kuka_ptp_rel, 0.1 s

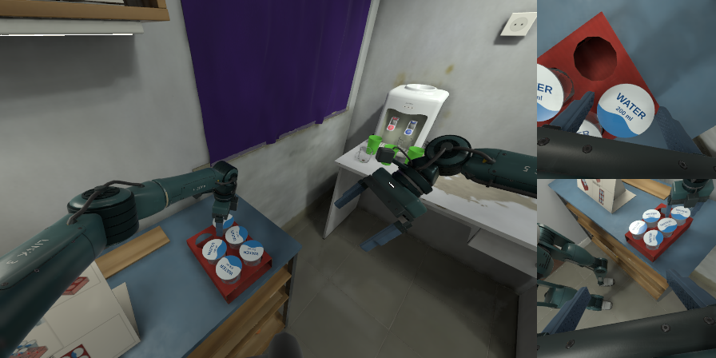R joints 96 58 -101 101 -46 65 -72, 430 -156 1053, -16 68 -72, 98 22 0, 110. L joints 74 16 -93 45 -104 79 123, 598 197 843, -1 15 -99, 100 0 -1, 90. Torso joints 443. Base. Camera 117 6 1386, 81 5 -59, 7 -100 0

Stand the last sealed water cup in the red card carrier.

R: PTP_REL {A1 0.03, A2 0.05, A3 -0.01, A4 0.12, A5 -0.04, A6 -0.05, A7 0.06}
L: PTP_REL {A1 1.91, A2 2.18, A3 0.35, A4 4.41, A5 0.37, A6 2.26, A7 1.69}
